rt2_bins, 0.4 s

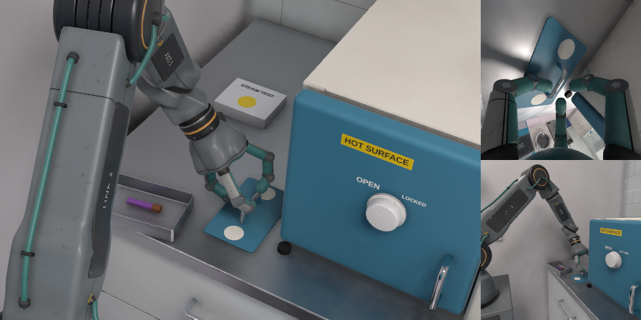R 549 7 34, 11 -56 -82, -1 -83 56, 29, tips 0 -23 133, 20 11 133, -19 11 132. Camera -285 -407 930, 67 35 -66, 50 -87 4

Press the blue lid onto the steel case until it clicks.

0 129 126 125 127 128 127 203 128 128 128 128 128 128 128 128 128
